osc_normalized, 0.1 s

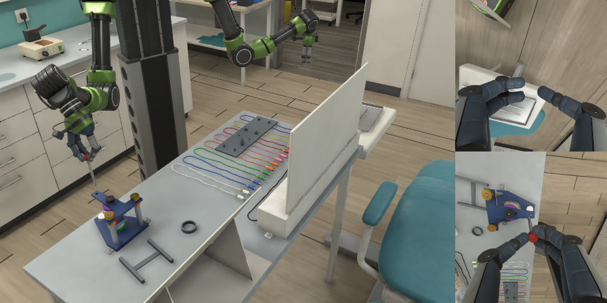R 481 -464 261, -3 -1 -100, -86 -51 4, 5, tips 0 -11 144, 12 10 146, -12 10 146. L 163 708 182, 0 0 -100, -60 80 0, 17, tips 0 18 130, 12 -17 131, -12 -16 130. Base. Camera 1532 -634 909, -71 44 -55, 55 84 -3

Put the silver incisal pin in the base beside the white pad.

[0.002, -0.002, -0.029, 0.000, 0.000, 0.000, 1.00, 0.000, 0.000, 0.000, 0.000, 0.000, 0.000, 0.000, 0.000, 0.000, 0.000, 0.000, 0.000, 0.000, 0.000, 0.000, 0.73, 0.000, 0.000, 0.000, 0.000, 0.000, 0.000, 0.000, 0.000, 0.000, 0.000, 0.000, 0.000]
